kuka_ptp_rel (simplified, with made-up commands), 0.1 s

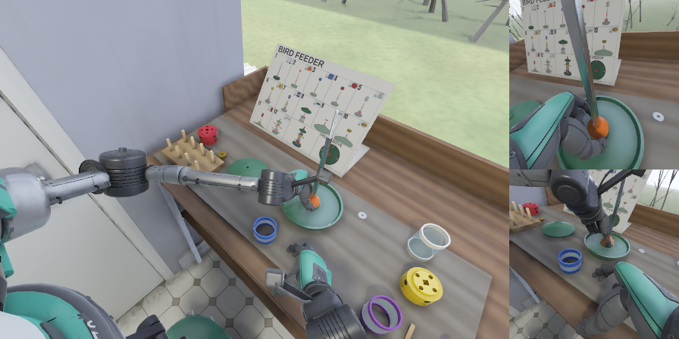R joints 51 65 -75 128 47 -40 66, 383 -71 980, -12 45 -88, 97 26 0, 85, tips 15 -3 124, 24 96 126, 6 97 125, -10 40 66, -22 39 60. L joints 57 21 -70 89 17 -76 110, 581 -3 987, 27 -40 -88, -81 -58 2, 28, tips 16 -18 124, 15 -77 125, 6 -45 63, -10 -43 56, -22 -42 51. Torso joints 365. Base. Camera 200 -159 1538, 48 47 -74, 69 -73 -1

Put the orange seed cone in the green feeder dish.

R: PTP_REL {A1 1.72, A2 -1.07, A3 0.78, A4 -1.23, A5 2.81, A6 -1.31, A7 -1.49}
R: GRIP(85.0)
L: PTP_REL {A1 0.22, A2 0.68, A3 0.22, A4 1.19, A5 0.70, A6 -1.36, A7 -0.69}
L: GRIP(42.7)
L: SET_thumb({thumb_x -1.0, thumb_y 5.8, thumb_z 0.0})
L: SET_index({index_x 0.0, index_y -4.7, index_z 0.0})
L: SET_middle({middle_x 0.0, middle_y 1.0, middle_z 3.0})
L: SET_ring({ring_x 0.0, ring_y 1.0, ring_z 1.0})
L: SET_little({little_x -1.0, little_y -1.0, little_z 1.0})
